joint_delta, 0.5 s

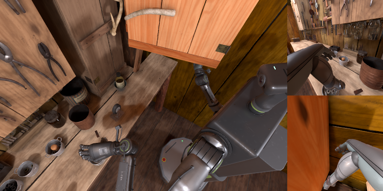R joints -1 1 129 -68 -27 163, 571 -340 1302, 84 21 51, 22 -97 3, 114, tips 18 -13 147, 25 124 148, 5 125 149, -15 125 145, -33 123 122. L joints -9 75 141 9 -95 124, 486 593 1215, 63 12 -77, -21 -93 -32, 98, tips 18 2 148, 25 -113 149, 5 -113 149, -15 -114 145, -33 -115 126. Torso joints 907. Camera 156 528 2032, 39 -37 -84, -66 -75 2

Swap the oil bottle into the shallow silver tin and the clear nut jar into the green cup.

R500500501500500500500t500500500i500500500m500500500r500500500 L527498470650371592501t500500500i500500500m500500500r500500500l500500500
